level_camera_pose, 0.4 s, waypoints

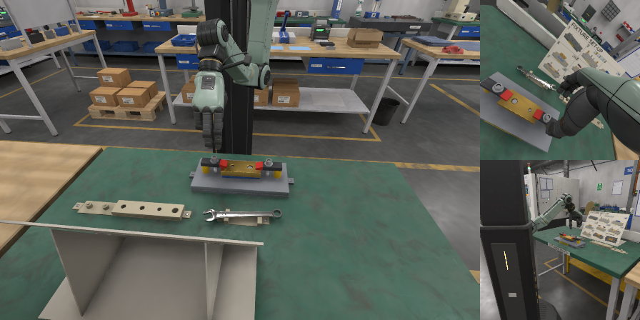R -65 344 551, 0 100 -1, -9 -1 -100, 80, tips 19 6 149, 31 106 150, 8 105 150, -13 48 79. Base. Camera 1367, 0 62 78, 100 0 0
R484586388500600499491499400080t500500500i500500500m500500500r500500500 B500500500

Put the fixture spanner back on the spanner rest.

done
